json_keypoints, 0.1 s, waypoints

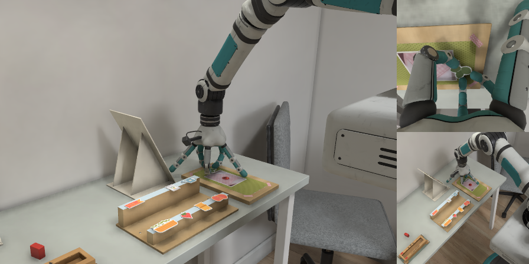R 680 -182 16, -1 -1 -100, 56 -83 0, 32, tips 0 -25 132, 110 -36 132, 14 19 133, -14 19 132, -109 -35 133. Base. Camera -10 630 451, 65 -71 -28, -74 -68 2
{"arm": {"points": [681.4, -181.1, 136.2, 665.0, -160.0, 16.3, 694.4, -203.4, 16.1], "thumb": [0.0, -25.3, 132.1], "index": [110.3, -35.9, 131.6], "middle": [13.8, 18.9, 132.7], "ring": [-14.2, 19.2, 132.2], "little": [-108.6, -35.2, 133.2]}, "base": [0.0, 0.0, 0.000]}

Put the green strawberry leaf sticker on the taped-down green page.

{"arm": {"points": [681.0, -181.5, 132.1, 665.2, -161.1, 12.2, 693.3, -203.1, 12.0], "thumb": [0.0, -23.2, 131.1], "index": [109.9, -35.6, 132.4], "middle": [14.2, 16.0, 131.7], "ring": [-14.4, 18.6, 132.0], "little": [-111.0, -35.9, 130.9]}, "base": [0.3, -0.3, 0.000]}
